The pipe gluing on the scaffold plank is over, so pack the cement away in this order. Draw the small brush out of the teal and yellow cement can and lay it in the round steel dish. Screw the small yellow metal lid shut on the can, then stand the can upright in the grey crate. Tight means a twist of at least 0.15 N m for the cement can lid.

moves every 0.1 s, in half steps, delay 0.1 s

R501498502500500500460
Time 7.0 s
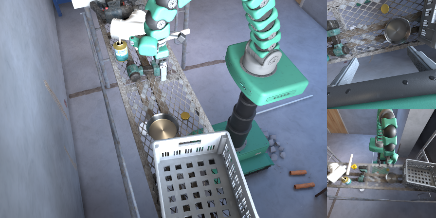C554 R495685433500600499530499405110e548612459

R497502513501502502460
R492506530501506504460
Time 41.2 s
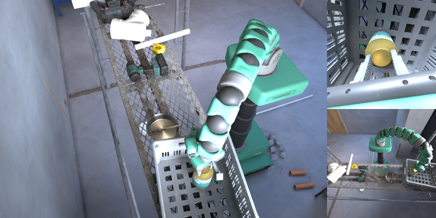C554 R535737351500600500413500451041e563650399

hold
hold
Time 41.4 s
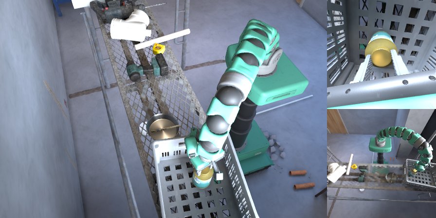C554 R535737351500600500413500451041e563650399

hold
R503496500500500500540
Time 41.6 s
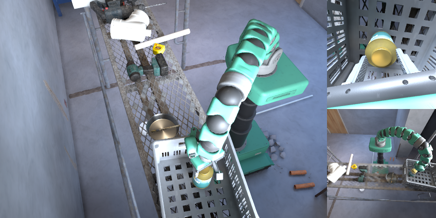C554 R535737351500600500413500451063e563650399

R500484500500500500540
R498466501500500500517
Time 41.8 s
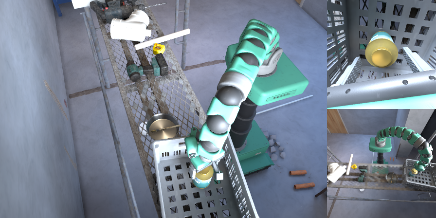C554 R535736351500600500413500451104e563649399

R501440504494500505500
R505414506486500509500
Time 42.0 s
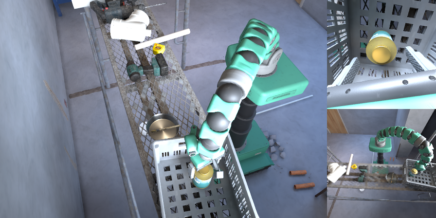C554 R535731351499600498413498451110e565645401

R510410512479500512500
R511430517474500516500
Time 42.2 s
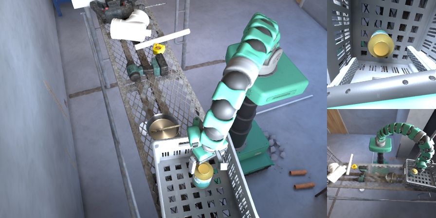C554 R536721352495599491413491452110e570636407

R511442517470500520500
R513444518467500520500
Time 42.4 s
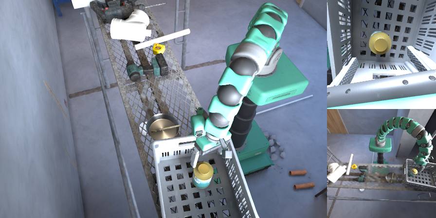C554 R537715354488597479414479453110e578629413

R511450519469500518500
R511456517473500517500
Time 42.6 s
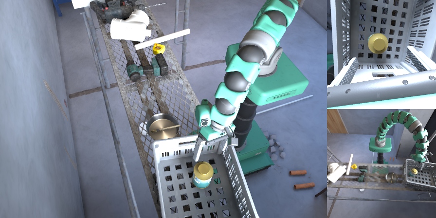C554 R538709356481593467416468457110e584623421

R509470511482500513500
R504482505492500506500
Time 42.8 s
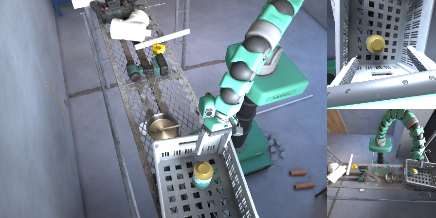C554 R539706357477589460418460460110e587620426

hold
hold
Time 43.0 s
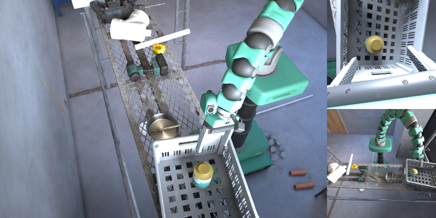C554 R539706357476588460418460460110e588620426

hold
hold
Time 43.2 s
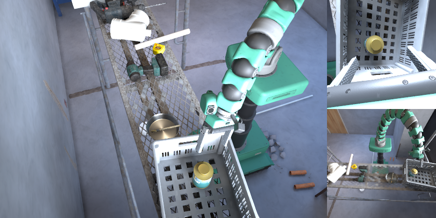C554 R539706357476588460418460460110e588620426

R500498500
hold
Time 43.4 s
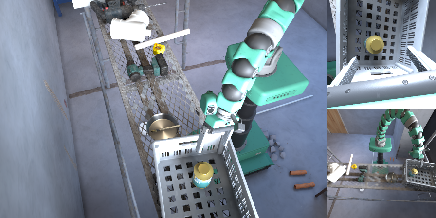C554 R539706357476588460418460460110e588620426

hold
hold
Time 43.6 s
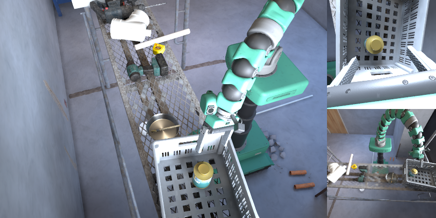C554 R539706357476588460418460460110e588620426

hold
hold
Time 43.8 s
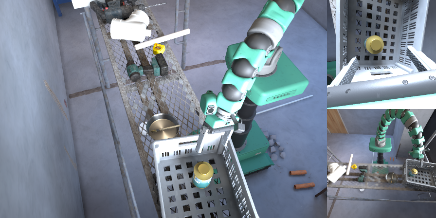C554 R539706357476588460418460460110e588620426

hold
hold
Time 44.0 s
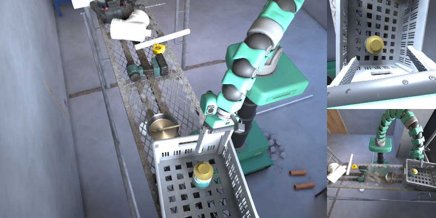C554 R539706357476588460418460460110e588620426

hold
hold
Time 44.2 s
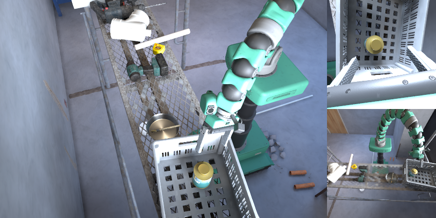C554 R539706357476588460418460460110e588620426

hold
hold
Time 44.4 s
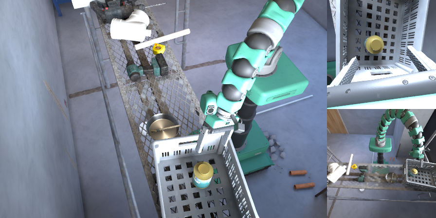C554 R539706357476588460418460460110e588620426

done
